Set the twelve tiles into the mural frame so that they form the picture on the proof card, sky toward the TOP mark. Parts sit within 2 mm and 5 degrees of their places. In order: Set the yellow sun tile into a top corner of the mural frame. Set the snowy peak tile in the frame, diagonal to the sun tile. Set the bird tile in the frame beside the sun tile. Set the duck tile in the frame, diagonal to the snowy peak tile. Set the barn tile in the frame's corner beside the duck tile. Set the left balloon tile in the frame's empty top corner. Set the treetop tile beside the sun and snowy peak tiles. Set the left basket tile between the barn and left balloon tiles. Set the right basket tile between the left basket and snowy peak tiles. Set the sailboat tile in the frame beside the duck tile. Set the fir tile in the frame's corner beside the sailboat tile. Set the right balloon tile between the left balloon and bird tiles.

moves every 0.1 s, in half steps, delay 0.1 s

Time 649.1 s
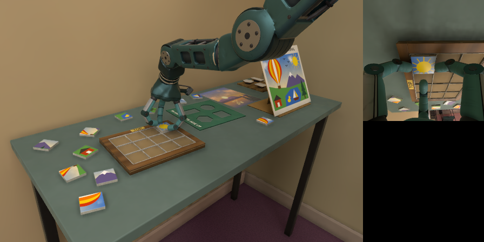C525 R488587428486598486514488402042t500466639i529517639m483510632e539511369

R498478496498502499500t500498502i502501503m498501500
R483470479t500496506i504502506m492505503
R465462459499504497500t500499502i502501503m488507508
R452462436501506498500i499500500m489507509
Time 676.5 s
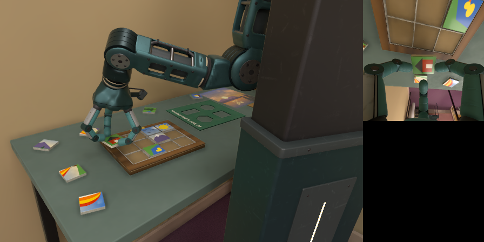C525 R464580386485598487527491404042t500466638i529517638m483510632e541531391

R569518490498526500500
R540512495
R514506499500506498500
hold
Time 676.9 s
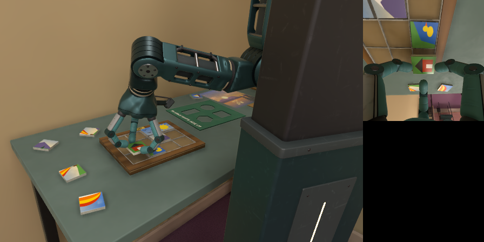C525 R474583385484598488514490402042t500466638i529517638m483510632e549530393

hold
hold
hold
R500514500
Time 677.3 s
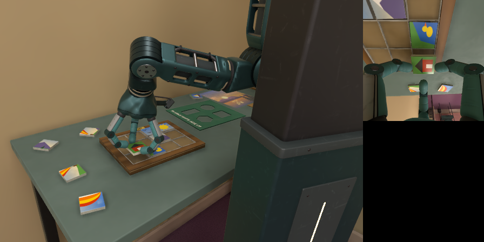C525 R474583385484598488514490402042t500466638i529517638m483510632e549530393

R498526500502500500500
R498526500
R498518500
R500512500
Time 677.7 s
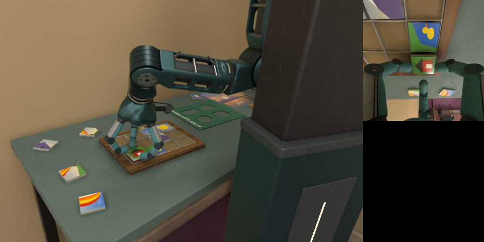C525 R473588385484598489514491401042t500466638i529517638m483510632e548530393

R502508500
R502504500
hold
hold
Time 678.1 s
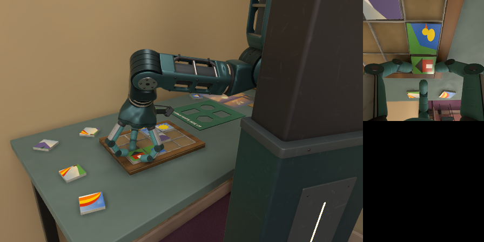C525 R474589385484598489514491401042t500466638i529517638m483510632e549530393

hold
R500496500t500505498i493496497
R500490500t500499500i499500500
R500484500i501500501m499501500
R502478502t500498502i502501503m498501500
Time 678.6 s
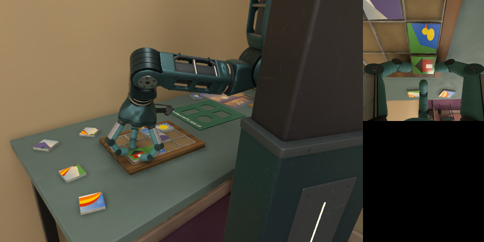C525 R474586385484598489514491401042t500465638i529517639m483510631e549530393

R512470522500508500500t500497504i503502504m497502500
R527466545498518498500t500498504i503502505m489506507
R543462567496526497500t500500501i501500501m488507509
R553462578497530495500m490506509
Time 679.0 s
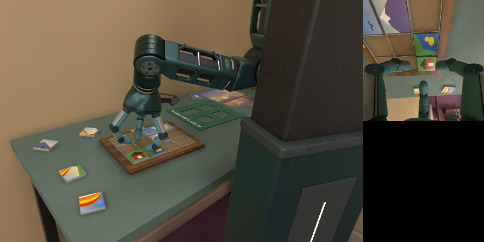C525 R478580393484598489504490401053t500463642i533519643m475515637e553530393

R560472586499534496500m494503505
R562484586499536496500
R564494586499536496500
R566498587499536494500
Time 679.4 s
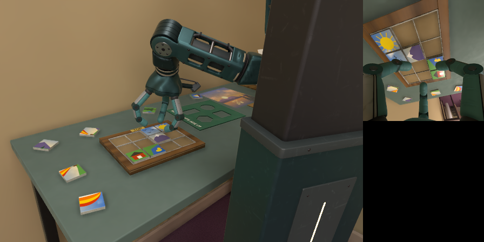C525 R493576413484598491476487404056t500464641i532518642m469518642e561529389

R566500587499536494500t500500501
R568498587499538494500
R570496584501538494500
R573494582501538494500
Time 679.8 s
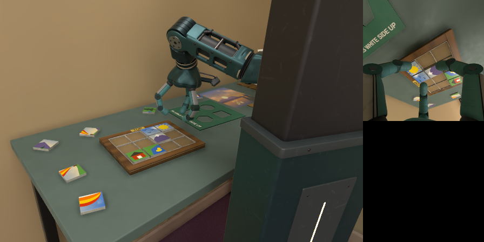C525 R507575430486599494451487414056t500464642i532518642m469518642e560529381

R575496578501536496500
R580498573501536496500
R588504566503536496500
R593506559502536498500
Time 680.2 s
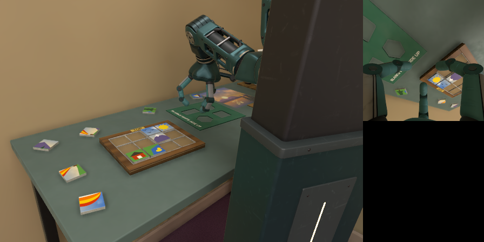C525 R522575443486599496433488427056t500464642i532518642m469518642e553529378

R599506550504536499500
R602504542506534499500
R603502537506534499500
R604500533506534499500
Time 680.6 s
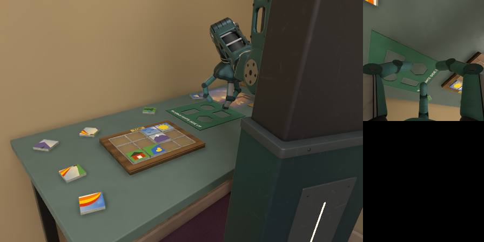C525 R543576452485599502417488446056t500464642i532518642m469518642e547529377

R606506531506532499500
R606514531508532499500
R602524530506532499500
R598532530506530499500
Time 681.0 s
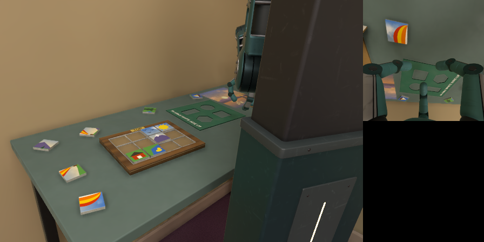C525 R566579459485598511406489468056t500464642i532518642m469518642e542530382

R583534523504524499500
R564530515504518499500
R537518511502510498500
hold
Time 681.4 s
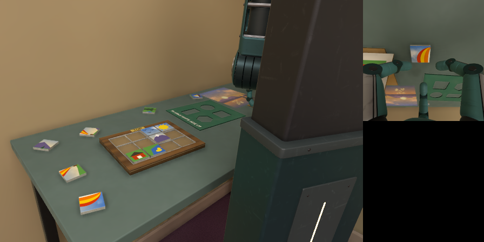C525 R578584462487598514403490479056t500464642i532518642m469518642e543531388

hold
R498500500500500500500
hold
hold
R502516500
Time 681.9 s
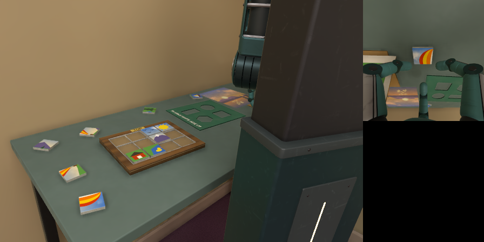C525 R578584462487598514403490479056t500464642i532518642m469518642e543531389

R504530499
R502532498500498500500
R500524498
R500516500
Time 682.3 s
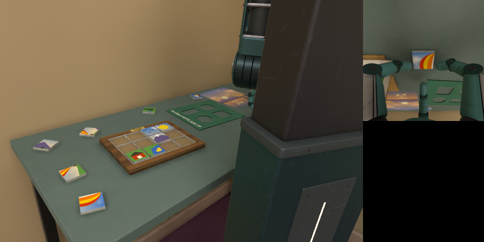C525 R578590461486598514403490478056t500464642i532518642m469518642e543531388

R500512500
hold
R500502500
hold
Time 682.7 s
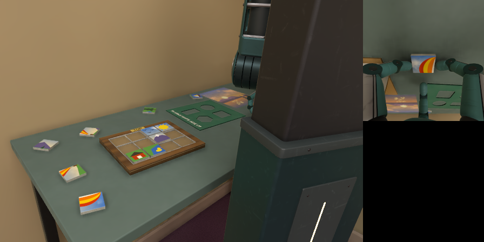C525 R578591461486598514403490478056t500464642i532518642m469518642e543531388

hold
Rt500504495i495497495m503498495
R500502500t500505494
Rm503498495
Rt500501500i501500500m503498498
Rt500500503i497498499m502499500
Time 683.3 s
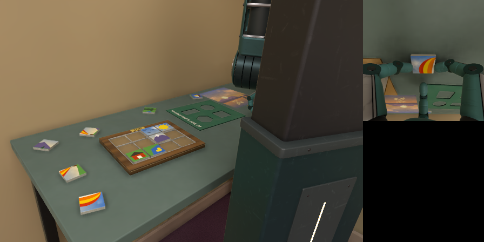C525 R578591461486598514403490478049t500467638i529517638m473516637e543531389

Rt500504501i492496497m506497498
R500494500t500507499i489494495m508495497
R500488500
R500478500t500511493i488493493m506497496
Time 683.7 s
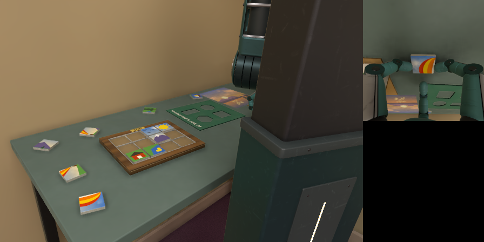C525 R578590461487598514403490478043t500465641i528516638m480511634e543531388

R498470500502502500500t500511491
R487454504502512502500t500511492
R474438508503522505500
R462428508505530507500
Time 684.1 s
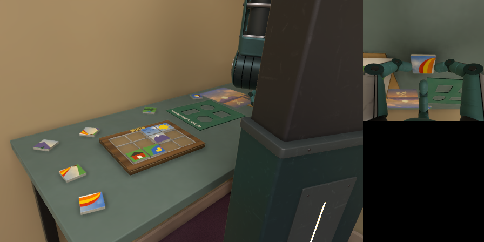C525 R577583462486598516402489483042t500466639i529517638m483510632e543531388

R455428504506536509500
R451438501506538511500
R449452501506538511500
R449472501506538513500
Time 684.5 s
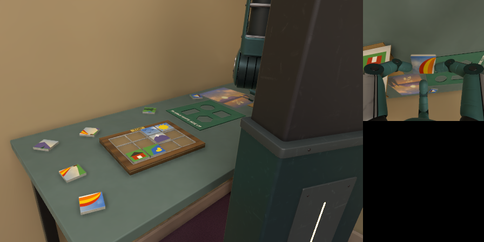C525 R566568463486596525402483511042t500466639i529517638m483510631e544531389

R449486499508538514500
R451502500508538514500
R449516499506538513500
R450526497506536513500
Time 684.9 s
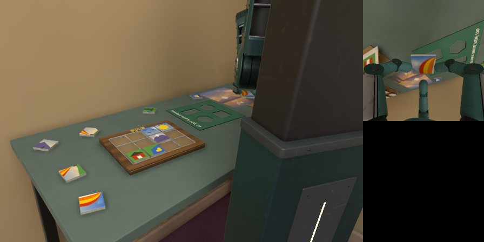C525 R557567463486593534409474532042t500466639i529517638m483510631e544530387

R450530495508536514500
R450530493509536516500
R453530492509538516500
R453524490509536516500
